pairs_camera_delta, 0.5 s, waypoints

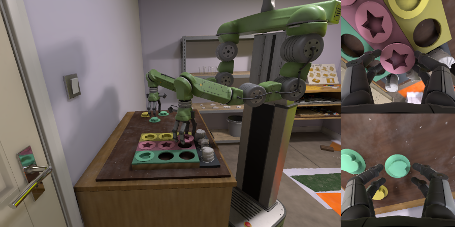R -110 -6 1205, 3 95 32, -29 32 -90, 63, tips 18 -39 147, 18 40 147, -18 39 147, -18 -39 147. L 69 110 809, 3 95 32, 59 -28 76, 70, tips 18 42 147, 18 -44 147, -18 -44 147, -18 42 147. Base. Camera 456, -3 -95 -33

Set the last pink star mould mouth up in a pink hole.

R: position x=-4 y=+21 z=+7 grip=+1 thumb thumb_x=+0 thumb_y=-1 thumb_z=+0 index index_x=+0 index_y=+0 index_z=+0 middle middle_x=+0 middle_y=+0 middle_z=+0 ring ring_x=+0 ring_y=+0 ring_z=+0 | L: position x=+0 y=+12 z=+4 rotation rx=+0.4 ry=-0.1 rz=+0.2 grip=-15 thumb thumb_x=+0 thumb_y=-4 thumb_z=+0 index index_x=+0 index_y=+3 index_z=+0 middle middle_x=+0 middle_y=+4 middle_z=+0 ring ring_x=+0 ring_y=-3 ring_z=+0 | base forward=+0 left=+0 turn_left=+0.0
